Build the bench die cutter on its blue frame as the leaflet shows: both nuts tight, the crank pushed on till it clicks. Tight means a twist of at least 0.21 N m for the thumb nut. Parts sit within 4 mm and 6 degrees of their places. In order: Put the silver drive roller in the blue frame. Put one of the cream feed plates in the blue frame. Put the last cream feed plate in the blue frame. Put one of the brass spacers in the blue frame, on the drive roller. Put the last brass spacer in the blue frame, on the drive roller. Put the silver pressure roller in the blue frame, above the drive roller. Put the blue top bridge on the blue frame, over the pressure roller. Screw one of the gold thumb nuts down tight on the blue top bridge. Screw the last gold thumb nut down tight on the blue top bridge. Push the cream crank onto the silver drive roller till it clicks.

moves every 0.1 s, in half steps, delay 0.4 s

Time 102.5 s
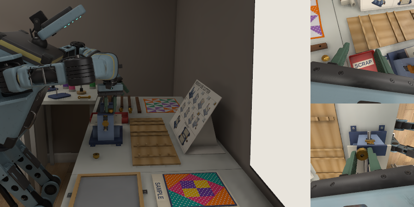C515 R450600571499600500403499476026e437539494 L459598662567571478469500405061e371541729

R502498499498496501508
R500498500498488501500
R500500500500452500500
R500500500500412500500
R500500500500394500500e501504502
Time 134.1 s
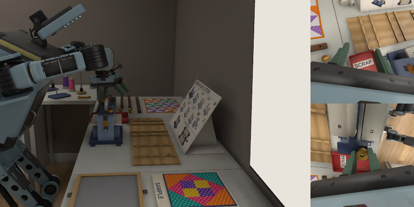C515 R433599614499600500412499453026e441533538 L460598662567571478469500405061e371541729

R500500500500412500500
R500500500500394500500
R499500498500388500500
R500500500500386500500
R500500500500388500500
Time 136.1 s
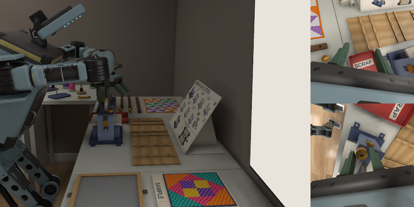C515 R433599614499600499551501586034e443545538 L460598662567571478469500405061e371541729

R500500500500388500500
R500500500500386500500
R500500500501386502500
R500500500501388502500e500500500
R500500500500396500500
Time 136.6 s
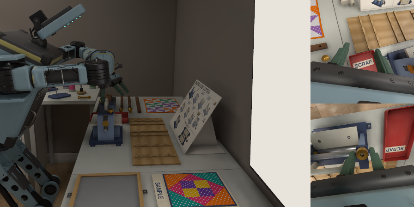C515 R433599614499600499458500591034e443548538 L460598662567571478469500405061e371541729

R500500500500432500500
R500500500500472500485
R500500500500496500500
R502500499500514500500
R502500499500554500500
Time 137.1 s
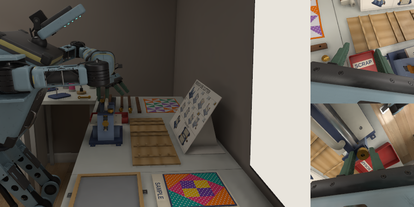C515 R433599614499600499402499520034e443549538 L460598662567571478469500405061e371541729

R502500499499592498492
R502500499499610498500
R502500499499614498500
R502500499499612498500
R502500499499612498500e498484501
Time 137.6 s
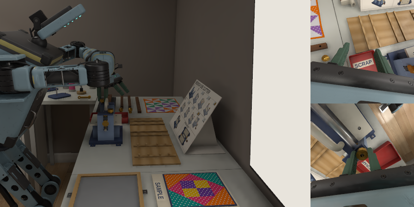C515 R433599614498600500421499562026e443548538 L460598662567571478469500405061e371541729

R502500499497612500500
R502500499497614500500
R502500499497614500500
R502500499497612500500
R500500500497612500500
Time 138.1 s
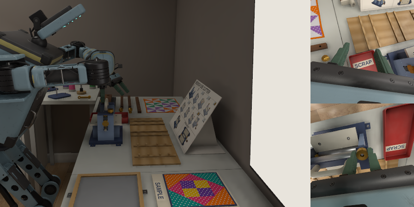C515 R433599614499600500506500600026e443546537 L460598662567571478469500405061e371541729

R501500502497612500500
R501500502498612501500
R503498500500612500500e498484501
R503498500500614500500
R503498500500614500500
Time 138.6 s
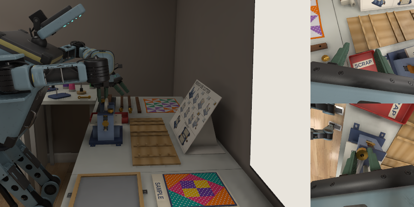C515 R433599614499600500591501542026e443545537 L460598662567571478469500405061e372541729

R503498500500614500500
R503498500498612501500
R503498500498612501500
R503498500499612498500
R503498500499614498500e496476501
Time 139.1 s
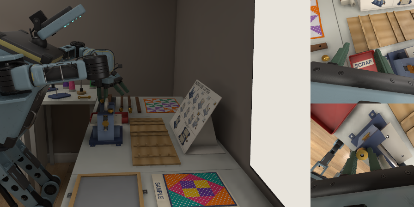C515 R433599614499600500580501441026e442541537 L459598662567571478469500405061e371541729

R503498500499612498500
R503498500497612500500
R503498500497614500500
R503498500497614500500
R503498500497606500500
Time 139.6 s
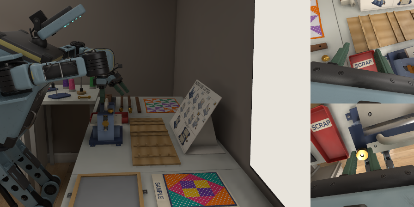C515 R432599614499600500486500401026e442537537 L459598662567571478469500405061e371541729

R503498500499566498500
hold
hold
hold
R503498500500498500510
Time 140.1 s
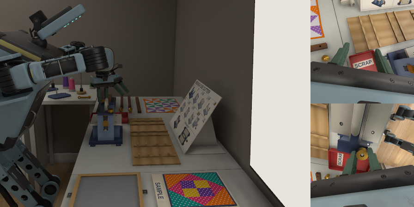C515 R433599614499600500413499451026e441534538 L459598662567571478469500405061e371541729

R503498500500488500509
R502498499499448498500
R500500500500408500500
R498500501500390500500
R500500500500386500500
R500500500500384500500
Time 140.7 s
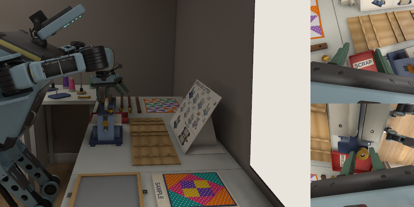C515 R433599614499600500417499445035e441534538 L460598662567571478469500405061e371541729

R500500500500384500500e502508499
R500500500500384500500
R500500500500382500500
R500502500501384502500
R500500500501384502500
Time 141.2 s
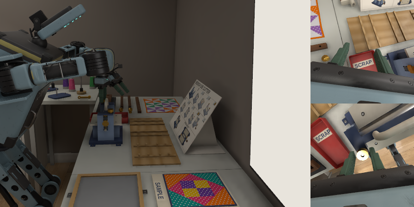C515 R433599614499600500517500402035e442539537 L460598662567571478469500405061e371541729

R500500500500384500500
R500500500500384500500
R500500500500384500500
R500500500501384502500e500502500
R498500501501384502500
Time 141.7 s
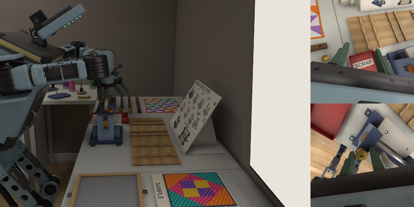C515 R433599614499600500592501462035e443543537 L460598662567571478469500405061e371541729

R500500500500384500500
R500502500500384500500
R500500500501384502500
R500500500501382502500
R500500500500384500500
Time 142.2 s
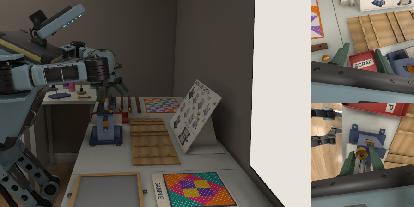C515 R433599614499600499567501574035e443545538 L460598662567571478469500405061e372541729

R500500500500384500500
R500500500500384500500
R500500500501382502500
R500500500501390502500
R500500500500430500500
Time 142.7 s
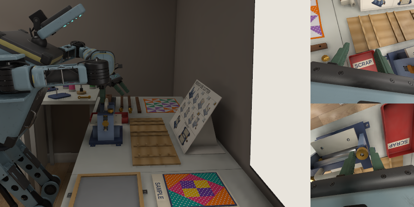C515 R433599614499600499464500593035e443548538 L460598662567571478469500405061e372541729

R500500500500472500485
R500500500500496500500
R500500500500514500500
R502500499499554498500e500488497
R502500499499594498500
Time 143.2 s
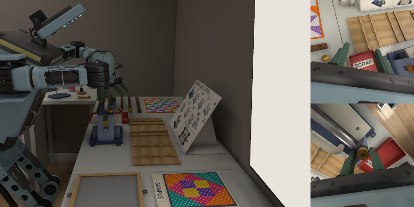C515 R433599614499600499410499543035e443549538 L460598662567571478469500405061e372541729

R502500499499612498491
R502500499499616498500
R502500499499616498500
R502498499499616498500
R500498500499616498500
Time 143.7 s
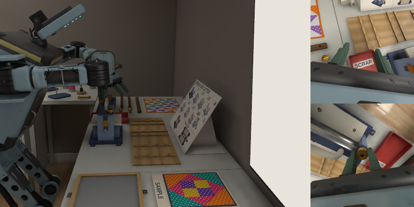C515 R433599614498600500440499580026e443548538 L459598662567571478469500405061e371541729

R500498500497616500500
R500498500497614500500e498484501
R500498500499614498500
R501498502499616498500
R501498502500616500500
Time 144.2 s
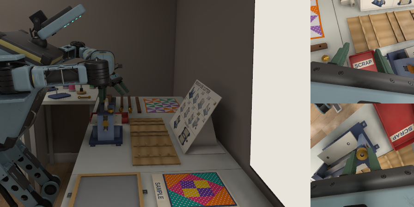C515 R433599614499600500544500590026e443546537 L460598662567571478469500405061e371541729

R501498502500616500500
R503498500500614500500
R503498500500616500500e497480500
R503498500500616500500
R503498500499616498500
